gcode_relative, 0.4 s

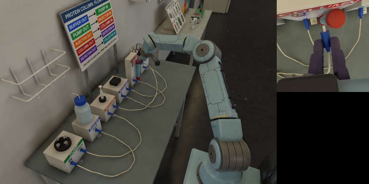R 601 -478 184, 42 -23 -88, 1 -97 25, 12. Base. Camera 192 491 821, 31 -70 -64, -92 -39 -2

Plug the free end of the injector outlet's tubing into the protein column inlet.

G91 G1 X5.5 Y23.5 Z-11.6 A0.0 B0.0 C0.0 S0.0
